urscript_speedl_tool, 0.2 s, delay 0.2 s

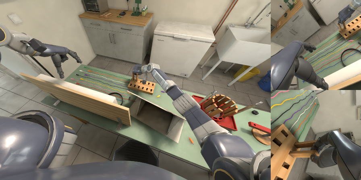R 19 578 597, 6 86 50, -94 -12 31, 6, tips 15 37 124, 23 59 125, 7 58 125, -10 40 62, -21 40 56. L -318 298 349, 0 100 0, -33 0 -95, 96, tips 15 12 123, 23 -106 124, 6 -106 125, -10 -40 66, -21 -39 60. Base. Camera 1470, 0 81 58, 100 0 0

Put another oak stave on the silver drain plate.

speedl(in_tool([-0.078, -0.063, -0.209, 0.07, -0.02, 0.11]), a=5) # right
rq_move(255) # right
set_thumb([0.000, 0.000, 0.000]) # right
set_index([0.000, 0.000, 0.000]) # right
set_middle([0.000, 0.000, 0.000]) # right
set_ring([0.000, 0.000, -0.005]) # right
set_little([0.004, 0.006, -0.003]) # right
speedl(in_tool([0.000, 0.000, 0.000, 0.00, 0.00, 0.00]), a=5) # left
rq_move(0) # left
set_thumb([0.000, 0.000, 0.000]) # left
set_index([0.000, 0.000, 0.000]) # left
set_middle([0.000, 0.000, 0.000]) # left
set_ring([0.000, 0.000, 0.000]) # left
set_little([0.000, 0.000, 0.000]) # left
set_base([0.000, 0.000, 0.00])
